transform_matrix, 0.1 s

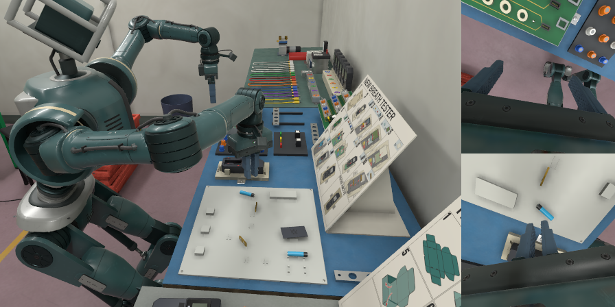R 482 -105 69, 1 0 -100, -90 -43 -1, 12. L 387 343 145, 0 0 -100, 0 -100 0, 110. Base. Camera 403 -881 567, 3 87 -49, 100 -6 -5
right matrix: 0.433 -0.901 0.005 0.482 -0.901 -0.433 0.003 -0.105 -0.001 -0.006 -1.000 0.069; gripper: 0.012
left matrix: 1.000 0.001 0.000 0.387 0.001 -1.000 -0.001 0.343 0.000 0.001 -1.000 0.145; gripper: 0.110
base: 0.000 0.000 0.000

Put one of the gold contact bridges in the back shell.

right matrix: 0.108 -0.994 -0.002 0.484 -0.994 -0.108 -0.003 -0.148 0.003 0.002 -1.000 0.063
